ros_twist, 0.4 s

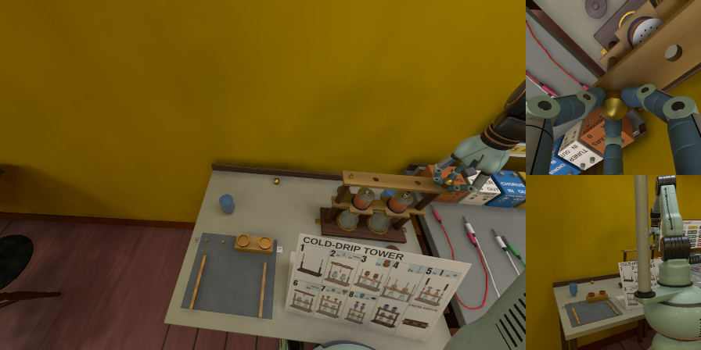R 441 -245 1046, 0 0 -100, 95 30 0, 19, tips 0 -17 146, 15 8 146, -15 9 146. Base. Head 6 52. Camera 47 218 1516, 61 6 -79, 10 -99 0

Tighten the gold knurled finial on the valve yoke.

twist: {linear: {x: -0.001, y: 0.000, z: 0.001}, angular: {x: 0.00, y: 0.00, z: -0.26}}
gripper: {position: 0.004}
thumb: {thumb_x: 0.000, thumb_y: -0.003, thumb_z: 0.002}
index: {index_x: 0.000, index_y: 0.000, index_z: 0.000}
middle: {middle_x: 0.000, middle_y: 0.000, middle_z: 0.000}
cmd_vel: {linear: {x: 0.000, y: 0.000}, angular: {z: 0.000}}
head: {pan: 0.00, tilt: 0.00}
